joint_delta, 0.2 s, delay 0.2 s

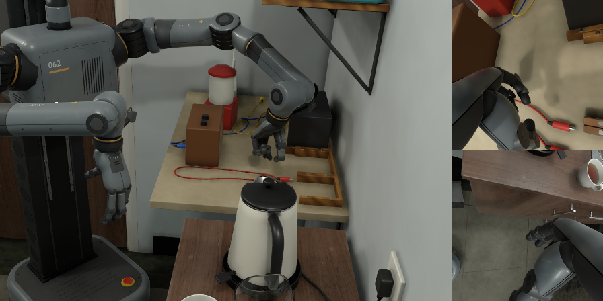R joints 72 63 -61 93 -97 97 -144, 503 -169 106, -55 -18 -82, 83 4 -56, 96, tips 17 -13 122, 29 106 124, 6 107 124, -18 107 121. L joints 88 65 -101 62 -64 91 0, 594 328 54, 32 -10 -94, 94 -12 33, 12, tips 17 -26 108, 26 -66 109, 6 -44 75, -13 -40 67. Torso joints 578. Base. Camera 1423 -713 798, -61 63 -48, 70 71 5

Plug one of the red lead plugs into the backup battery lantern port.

R501499500502500501503500t500500500i500500500m500500500r500500500 L523227433217395611387500t500501500i500500501m500500500r500500500 B500500500
